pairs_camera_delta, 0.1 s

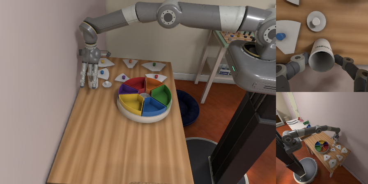R -259 -100 1199, -9 76 65, -4 65 -76, 52, tips 0 -39 176, 30 118 163, 0 36 178, -30 123 159. Camera 812, 9 -76 -65

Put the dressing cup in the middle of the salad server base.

position x=+1 y=-3 z=-3 grip=-15 thumb thumb_x=+0 thumb_y=+5 thumb_z=-1 index index_x=+0 index_y=-5 index_z=+4 middle middle_x=+0 middle_y=-7 middle_z=-1 ring ring_x=+0 ring_y=-9 ring_z=+7
